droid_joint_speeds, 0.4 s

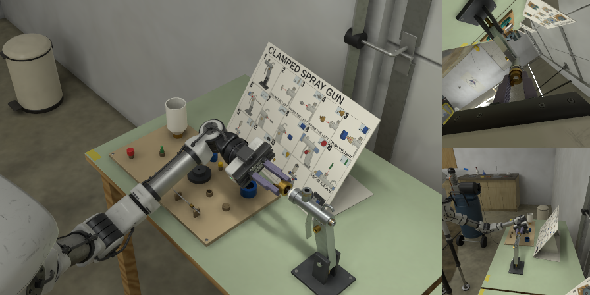R joints -24 47 39 76 -119 -87 91, 782 -214 168, -26 -97 0, 88 -24 40, 24. Torso joints 631. Base. Camera -17 -603 1030, 63 43 -65, 56 -83 -1

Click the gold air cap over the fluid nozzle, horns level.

[0.03, -0.01, 0.00, 0.02, 0.02, 0.04, -0.01, 1.00, 0.000, 0.000, 0.000, 0.000]
